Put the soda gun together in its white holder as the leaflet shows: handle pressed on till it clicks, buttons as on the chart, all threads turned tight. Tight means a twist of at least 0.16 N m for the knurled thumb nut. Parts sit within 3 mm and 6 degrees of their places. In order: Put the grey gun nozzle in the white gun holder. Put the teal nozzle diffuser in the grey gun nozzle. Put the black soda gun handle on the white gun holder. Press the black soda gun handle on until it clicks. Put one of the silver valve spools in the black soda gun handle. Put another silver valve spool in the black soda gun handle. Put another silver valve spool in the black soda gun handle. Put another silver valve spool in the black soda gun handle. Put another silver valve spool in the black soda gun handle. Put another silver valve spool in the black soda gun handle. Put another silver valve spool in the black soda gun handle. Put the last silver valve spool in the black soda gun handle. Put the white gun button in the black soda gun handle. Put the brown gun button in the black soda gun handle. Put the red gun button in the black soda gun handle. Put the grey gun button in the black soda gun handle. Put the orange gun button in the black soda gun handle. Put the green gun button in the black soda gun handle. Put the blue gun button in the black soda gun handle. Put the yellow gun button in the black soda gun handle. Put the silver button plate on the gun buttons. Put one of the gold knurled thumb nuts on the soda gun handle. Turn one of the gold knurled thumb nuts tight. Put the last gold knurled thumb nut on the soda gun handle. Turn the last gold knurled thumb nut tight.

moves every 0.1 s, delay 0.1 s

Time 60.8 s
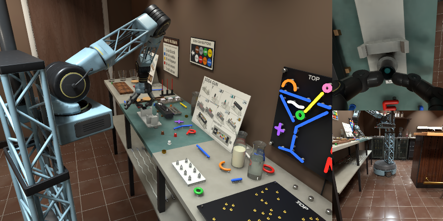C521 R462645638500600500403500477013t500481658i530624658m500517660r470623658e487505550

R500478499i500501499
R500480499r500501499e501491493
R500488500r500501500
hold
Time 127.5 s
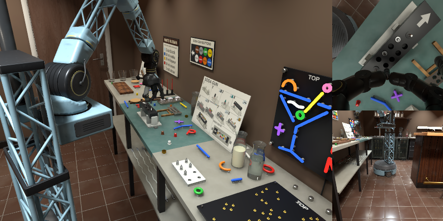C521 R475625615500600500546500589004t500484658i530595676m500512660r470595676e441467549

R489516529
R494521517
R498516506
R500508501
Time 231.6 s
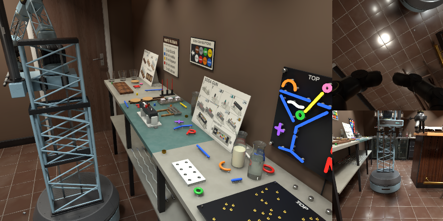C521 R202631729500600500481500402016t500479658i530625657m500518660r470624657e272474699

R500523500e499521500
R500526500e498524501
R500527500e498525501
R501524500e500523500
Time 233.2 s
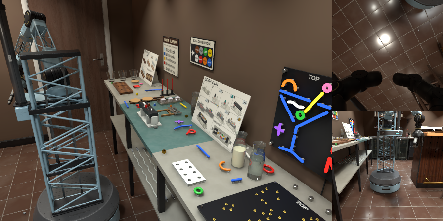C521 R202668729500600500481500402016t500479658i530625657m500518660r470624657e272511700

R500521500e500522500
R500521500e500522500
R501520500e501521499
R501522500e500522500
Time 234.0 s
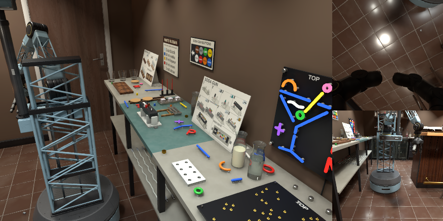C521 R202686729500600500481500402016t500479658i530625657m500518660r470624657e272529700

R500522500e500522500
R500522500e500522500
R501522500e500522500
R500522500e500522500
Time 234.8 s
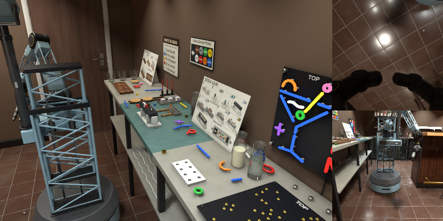C521 R202704729500600500481500402016t500479658i530625657m500518660r470624657e272547700

R500520500e501521499
R500518500e502520498
R500514499e502517498
R500510500e501512499
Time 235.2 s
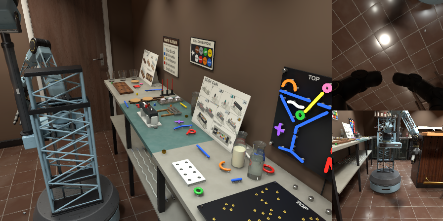C521 R202711729500600500481500402016t500479658i530625657m500518660r470624657e272555699

R500507500e500507500
hold
hold
hold
R500502500
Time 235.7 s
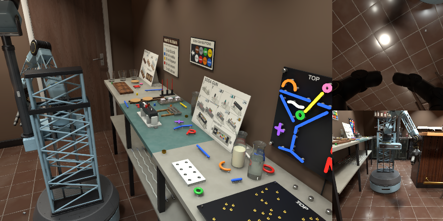C521 R202713729500600500481500402016t500479658i530625657m500518660r470624657e272557699

R500505500e500504500
R500509500e500509500
R500513500e501513500
R500516500e501517500
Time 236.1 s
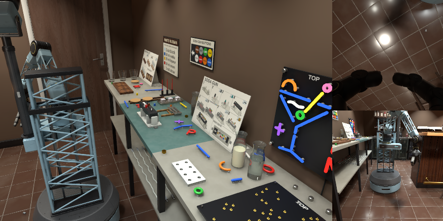C521 R202716729500600500481500402016t500479658i530625657m500518660r470624657e272560699

R501521500e500521500
R500525500e499523500
R500528500e497525502
R500525500e498523501
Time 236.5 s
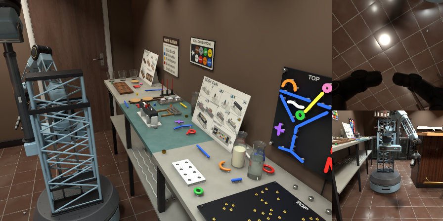C521 R202725729500600500481500402016t500479658i530625657m500518660r470624657e272569700

R501522500e500521500
R500520500e501521499
R500523500e500523500
R500524500e500523500
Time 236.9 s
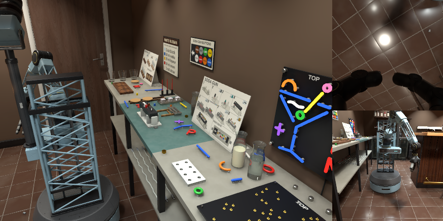C521 R202735729500600500481500402016t500479658i530625657m500518660r470624657e272578700

R500523500e500523500
R500521500e501522500
R500522500e500522500
R501521500e500521500
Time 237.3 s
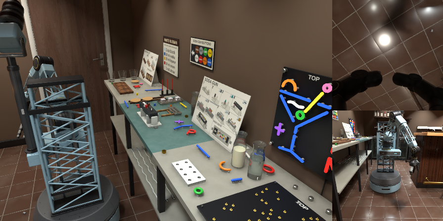C521 R202744729500600500481500402016t500479658i530625657m500518660r470624657e272588700

R500521500e500521500
R500521500e500521500
R500522500e500522500
R500523500e500522500
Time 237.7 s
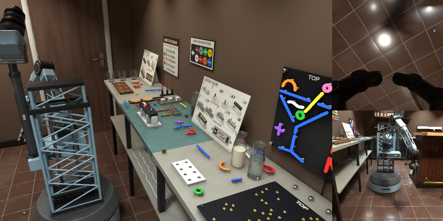C521 R202753729500600500481500402016t500479658i530625657m500518660r470624657e272597700

R500521500e500521500
R500520500e500520500
R500518500e501519499
R500520500e501521500
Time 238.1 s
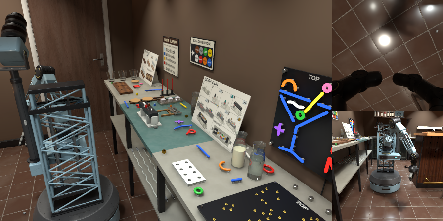C521 R202762729500600500481500402016t500479658i530625657m500518660r470624657e272605700

R500521500e501522500
R501523500e500523500
R500522500e500522500
R500522500e500522500
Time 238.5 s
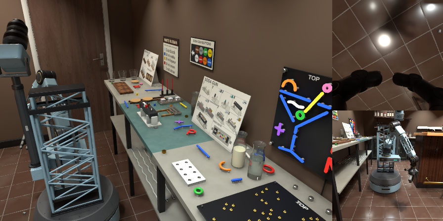C521 R202771729500600500481500402016t500479658i530625657m500518660r470624657e272614700

R500522500e500522500
R500522500e500522500
R500521500e500521500
R500519500e501520499
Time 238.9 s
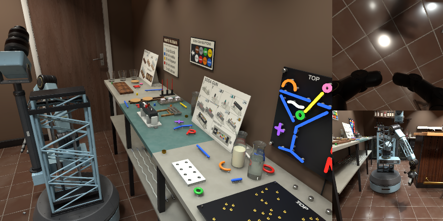C521 R202780729500600500481500402016t500479658i530625657m500518660r470624657e272623700

R500515500e503518498
R500511500e502513498
R500506500e501507499
R500503500
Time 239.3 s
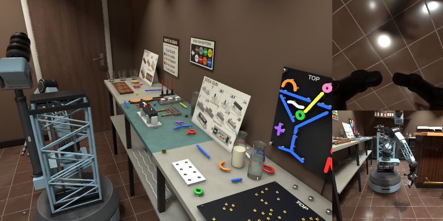C521 R202785729500600500481500402016t500479658i530625657m500518660r470624657e272629699

hold
hold
hold
hold
Re507503508
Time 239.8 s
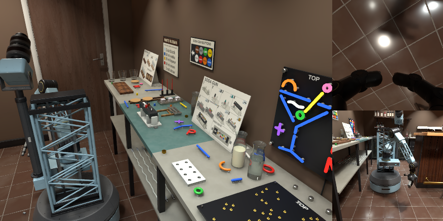C521 R202786729500600500481500402016t500479658i530625657m500518660r470624657e272629699

Re512505514
Re514506516
Re513507515
R501500500e514507516
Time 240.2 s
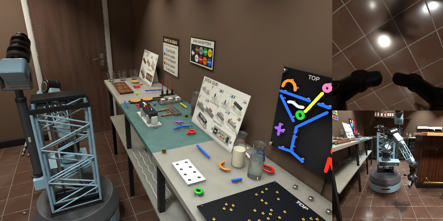C521 R202786729500600500482500402016t500479658i530625657m500518660r470624657e277632705

Re514508516
Re514509516
Rm500501500e514510516
R500504492500501500500t500499500m500502500
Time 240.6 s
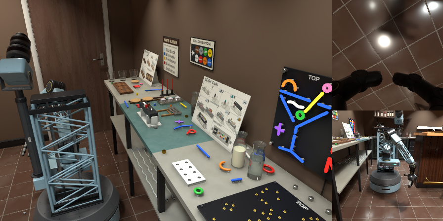C521 R202786728500600500481500402016t500479658i530625657m500519660r470624657e283635712

R500510479500502500500e495502500
R499516465500503500500
R500520457500504500500t500499500
R500523448500505500500
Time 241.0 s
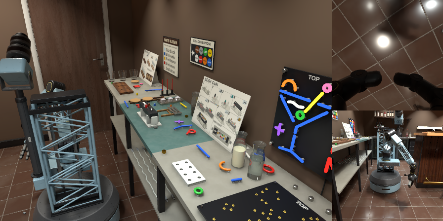C521 R202792716501600500477500403019t500478658i530625657m500520660r470624657e278635709

R500526443500507500500
R500527440500508500500
R500527441500507500500
R500526442499507500500e465506476
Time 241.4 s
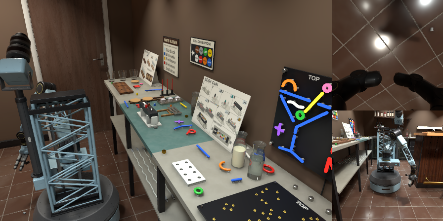C521 R203803692500600501467501406019t500478658i530625657m500520660r470624657e263635698

R500526442499508500500e471514487
R501526442500508500500e474519495
R500525443500508501500e474523498
R500527443499508501500e473528501
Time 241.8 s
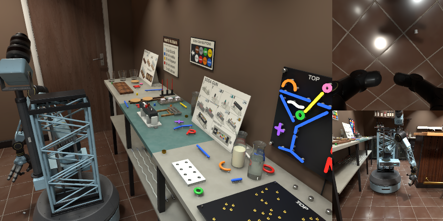C521 R203813669501600501457501410019t500478658i530625657m500520660r470624657e251642693

R500529444499508500500e469529494
R500531446500507500500e465529485
R500531452500506500500e469536494
R500532458500506501500e477547511
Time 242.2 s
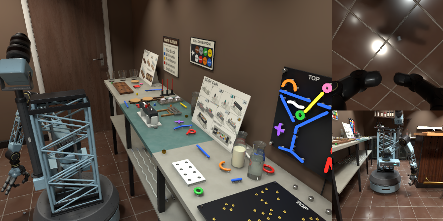C521 R203826647501600501448501415019t500478658i530625657m500520660r470624657e237655690

R500533466499506501500e483553519
R500534471499504501500e485554517
R499533476500503501500e487552514
R500534481500503501500e486546505
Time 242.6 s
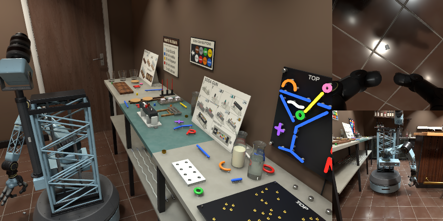C521 R203840634501600500442500418019t500478658i530625657m500520660r470624657e230677696

R500534486e489544505
R500533490e492540506
R500530494e495536506
R500523497e499530507
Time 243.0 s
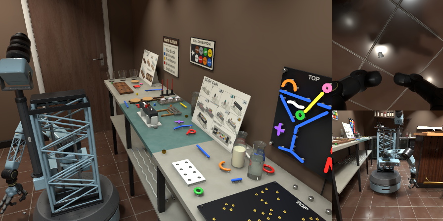C521 R203853629500600500441500419019t500478658i530625657m500520660r470624657e226693698

R500512500e502518507
Re502507504
R500499500
hold
